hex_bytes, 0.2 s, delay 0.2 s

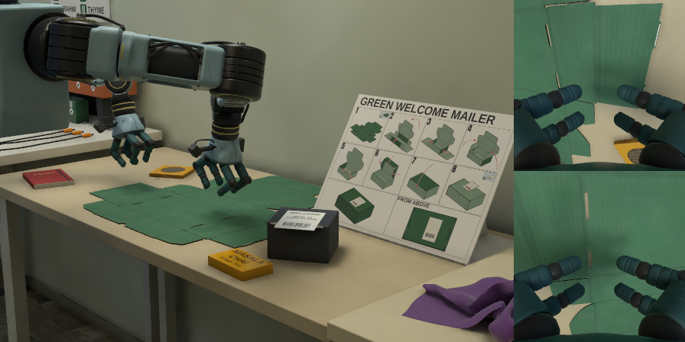R -86 464 1728, -11 99 12, -65 -16 75, 34, tips 19 -25 110, 19 25 109, -19 25 109, -19 -25 109. L -310 462 1985, 19 96 -23, -62 29 73, 34, tips 19 25 110, 19 -25 110, -19 -25 110, -19 25 109. Base. Camera 524, 0 23 97, 100 1 0

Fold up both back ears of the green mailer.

6BC6E17FA7F680580DB2080080080080080080080080080080080080069F79688679E800807B14800800800800800800800800800800800800800800800
